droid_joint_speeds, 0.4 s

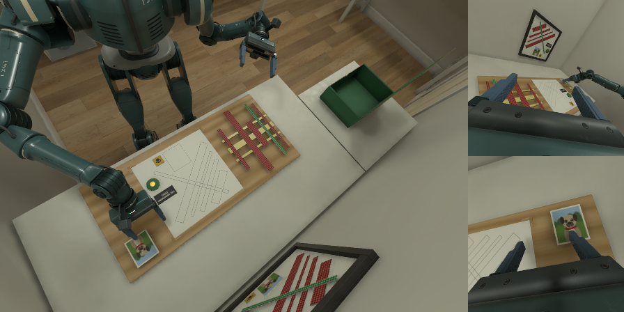R joints 74 31 -83 74 -123 54 36, 666 -157 66, 57 14 -81, 24 -97 0, 88. L joints -26 15 62 139 -76 68 -27, 315 357 241, 89 -45 -7, -42 -87 26, 110. Torso joints 363. Base. Camera 753 -11 802, -27 26 -93, 39 91 15

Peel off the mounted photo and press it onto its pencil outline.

[0.00, -0.18, 0.09, -0.73, 0.36, -0.20, -0.67, 0.20, 0.00, 0.00, 0.00, 0.00, 0.00, 0.00, 0.00, 0.00, 0.000, 0.000, 0.000, 0.000]
